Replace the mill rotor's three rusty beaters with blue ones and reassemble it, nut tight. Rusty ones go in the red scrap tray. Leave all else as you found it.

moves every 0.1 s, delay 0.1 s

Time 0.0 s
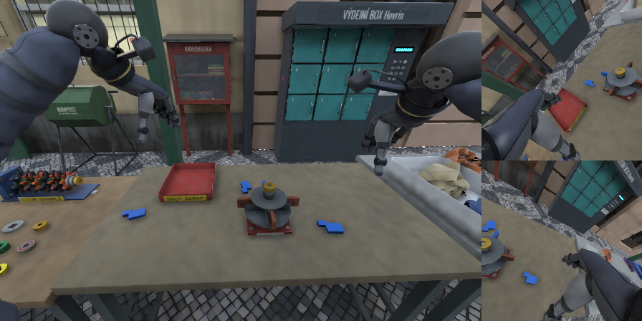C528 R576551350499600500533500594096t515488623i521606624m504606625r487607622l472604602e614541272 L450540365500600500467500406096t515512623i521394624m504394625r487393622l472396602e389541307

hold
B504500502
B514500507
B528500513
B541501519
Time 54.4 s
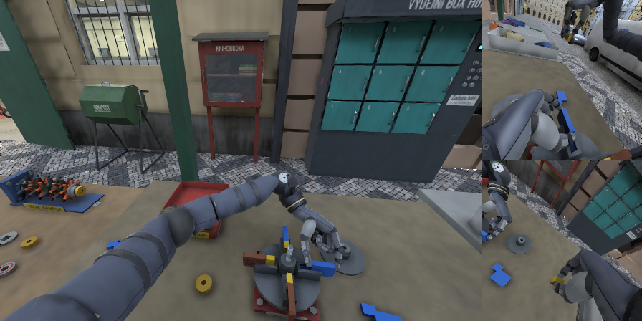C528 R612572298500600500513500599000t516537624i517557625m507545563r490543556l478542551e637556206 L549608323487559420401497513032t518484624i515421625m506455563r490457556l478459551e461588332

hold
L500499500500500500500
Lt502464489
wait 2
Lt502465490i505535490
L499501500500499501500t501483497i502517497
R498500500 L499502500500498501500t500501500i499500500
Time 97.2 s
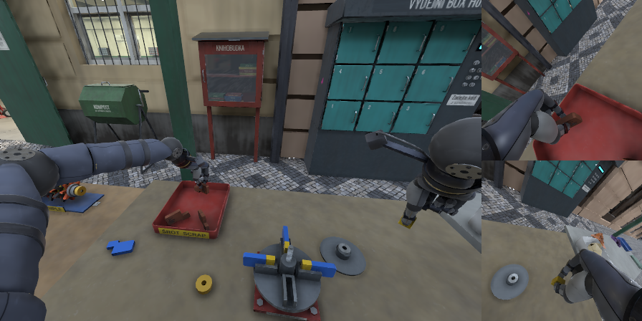C528 R587573325500600500576500565000t515537624i516558625m507545563r490543555l478542551e621519247 L461614406500600500451500413000t515464624i517444625m506455562r490457556l478459551e404546322

L501508499
L500503499500500500500
hold
hold
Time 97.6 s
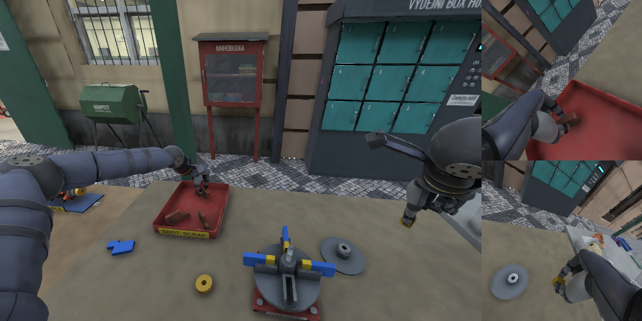C528 R587573325500600501576500565000t515537624i516558625m507545563r490543555l478542551e621519247 L461618406500600500450500413000t515464624i517444625m506455562r490457556l478459551e404549323

R506500493 L500501500t505480492i503520491
R513500485 Lt502493498i501507498
R520500477 Lt500501500i501499500
R526500471 Lt499502500i501498500
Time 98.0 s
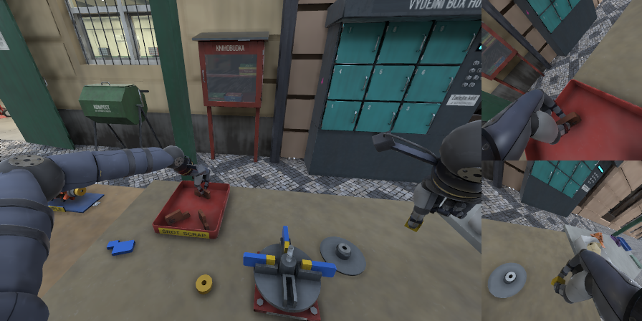C528 R590573322500600501576500565000t515537624i516558625m507545563r490543555l478542551e623520243 L462619406500600500450500413000t516465624i516443625m506455562r490457556l478459551e404549323

R530500466 Lt499503500i500497500
R532499463499500500500 L500497500t499503500i499496500
R530500465e514521457 L500487499t500507500i499492500m500501505r500500503l500501502
R526500470e510520462 L500475499t500503500i499495500m500501504r500501504l500502505
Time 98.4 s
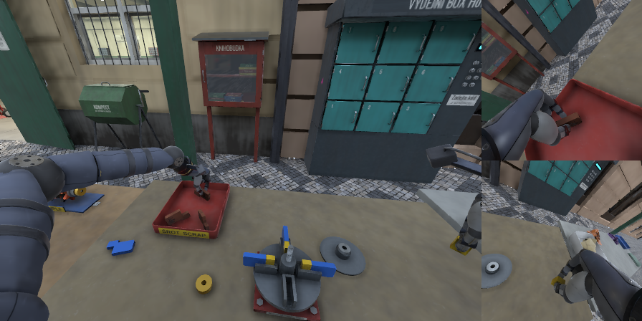C528 R602572308500600501576500565000t515537624i516558625m507545563r490543555l478542551e631529226 L461619406500600500450500413006t515468624i517440626m506455562r490457556l478459551e404549323

R520500478 L497462496501503502500t500510500i499489500m500501508r500502507l500501504
R513500485 L492457489504507506500t500516500i499484500m500500504r500501504
R506499493 L481470473510516512500t500522500i499478500r500499504l501500502
L469491457515525519500t500517500m500500504r500500502
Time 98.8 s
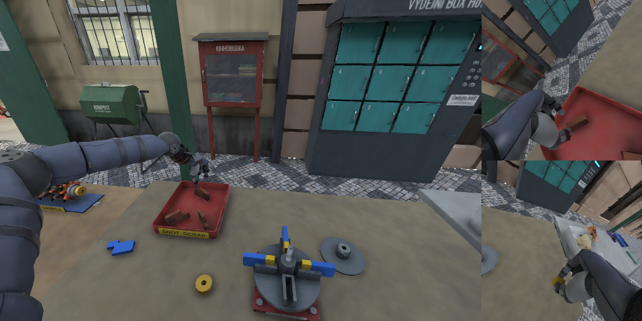C528 R611573298500600500576500565000t515537624i516558625m507545563r490543555l478542551e634537213 L460604404496600503446501416021t515478624i516428626m506457570r490459562l478460555e400545319

R499499500 L462506450519528520500m500500504r500500502
L462512448520528518500l500500502
L463513448519526514500r500500502
L462512449518522511500m500500501
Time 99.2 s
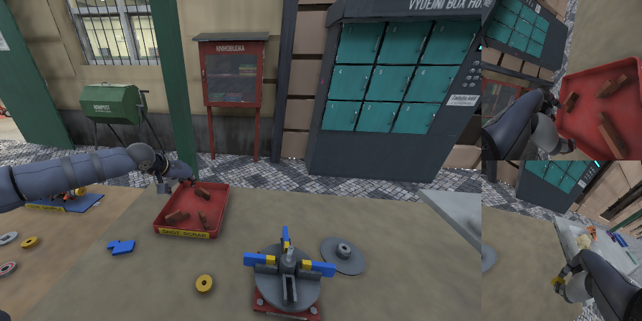C528 R612573298500600500576500565000t515537624i516558625m507545563r490543555l478542551e635537213 L445603386477591535418501442046t515495624i515412626m506456574r490459564l479460557e381552299

L461512450515518508500r500501501
L460513450512514505500l501501501e484542418
L460513451508510503500e494538418
L461513452506507502500e503529421
